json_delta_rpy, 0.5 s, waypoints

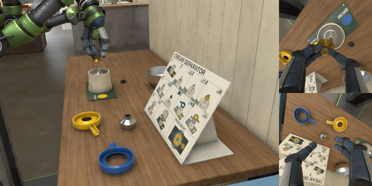R 370 -310 332, 0 0 -100, -46 89 0, 45, tips 0 -32 146, 12 31 147, -12 30 146. L 432 158 202, -5 -5 -100, 78 62 -8, 15, tips 0 16 145, 12 -16 147, -12 -16 146. Base. Camera 245 -1206 545, 27 88 -39, 95 -31 -4

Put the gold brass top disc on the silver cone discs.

{"right": {"position": {"x": 0.0, "y": -0.2, "z": -0.1}, "thumb": {"thumb_x": 0.0, "thumb_y": 0.1, "thumb_z": -0.1}, "index": {"index_x": 0.0, "index_y": 0.1, "index_z": -0.1}, "middle": {"middle_x": 0.0, "middle_y": 0.1, "middle_z": -0.1}}, "left": {"position": {"x": 4.5, "y": 19.6, "z": -31.4}, "rotation": {"roll": 0.6, "pitch": 0.1, "yaw": 2.2}, "grip": 0.00, "thumb": {"thumb_x": 0.0, "thumb_y": -9.6, "thumb_z": -3.8}, "index": {"index_x": 0.0, "index_y": 8.8, "index_z": -3.2}, "middle": {"middle_x": 0.0, "middle_y": 7.8, "middle_z": -2.9}}, "base": {"forward": -0.1, "left": -0.1, "turn_left": 0.0}}
